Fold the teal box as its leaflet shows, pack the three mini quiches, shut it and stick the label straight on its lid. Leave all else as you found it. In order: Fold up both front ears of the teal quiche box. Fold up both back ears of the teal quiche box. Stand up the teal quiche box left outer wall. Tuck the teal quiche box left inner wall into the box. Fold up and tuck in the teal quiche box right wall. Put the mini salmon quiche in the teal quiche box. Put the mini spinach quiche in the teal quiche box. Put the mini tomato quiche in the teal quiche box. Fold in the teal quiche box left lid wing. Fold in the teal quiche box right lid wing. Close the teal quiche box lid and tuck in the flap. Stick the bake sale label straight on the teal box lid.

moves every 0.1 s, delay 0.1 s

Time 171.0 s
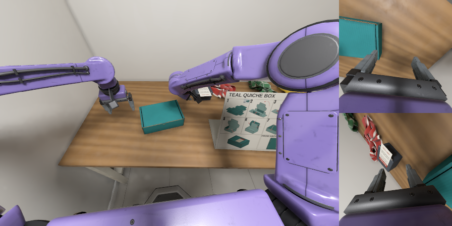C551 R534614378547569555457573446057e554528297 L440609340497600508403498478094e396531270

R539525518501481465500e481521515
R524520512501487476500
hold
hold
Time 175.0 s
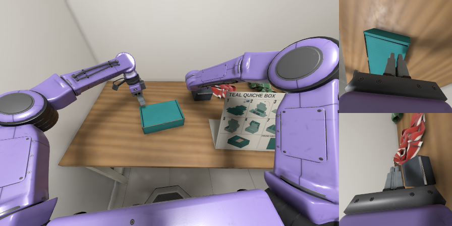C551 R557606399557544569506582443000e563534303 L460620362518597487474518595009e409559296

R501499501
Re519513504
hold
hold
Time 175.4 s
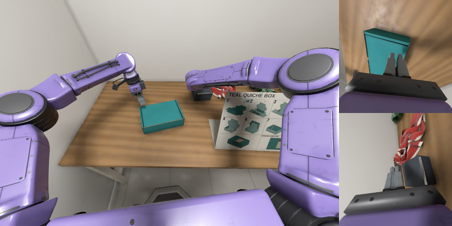C551 R557606399558544569506582443000e573540305 L460620362518598487474518595009e409559296

hold
hold
R486499493500498500500
R471499485500497500500
R453498477500496500500e478490499
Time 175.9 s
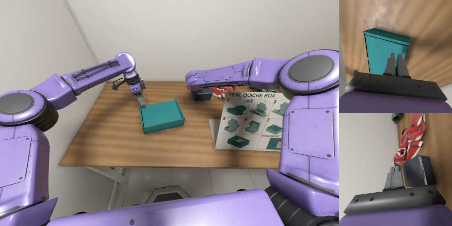C551 R557606399557544569506582443000e574541305 L460620362518598487474518595009e409559296

R442498471500496500500e471490499
R432499465500496500500e464490499
R427500460500496500500e458490497
R425502455500496500500e453490495
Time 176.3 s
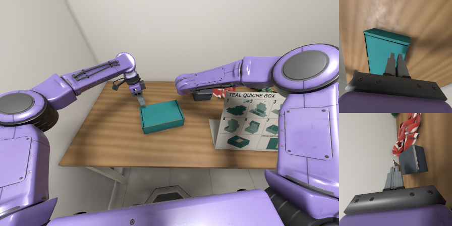C551 R541605391554544572509582443000e566538305 L460620362518598487474518595009e409559296

R424503450500496500500e450491492
R427505446500496500500e449492489
R430506444500496500500e449494487
R435507445500496500500e451496485
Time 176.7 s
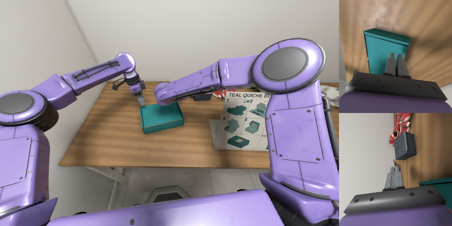C551 R518606377551544574511582444000e551535303 L460620362518597487474518595009e409560296

R440508448500496500500e454498484
R447508453499496500500e459499484
R456507460499496500500e466500486
R470504473e477500490
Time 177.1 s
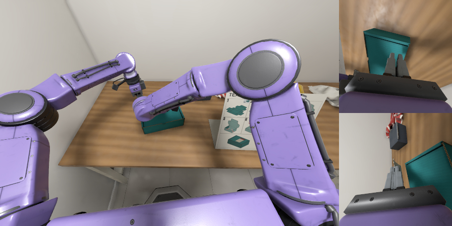C551 R499608361548544576513582445000e537534298 L460620362518597487474518595009e410559296

R484503485500498500500e488501495
R494501494
hold
hold
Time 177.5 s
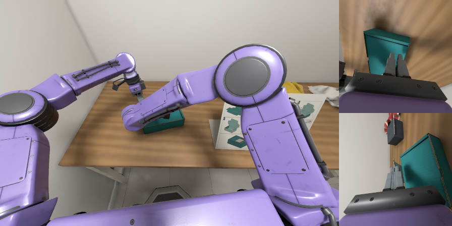C551 R492609354546544577515582445000e531534296 L460620362518597487474518595009e410559296

hold
hold
Re507507509
Re514514518
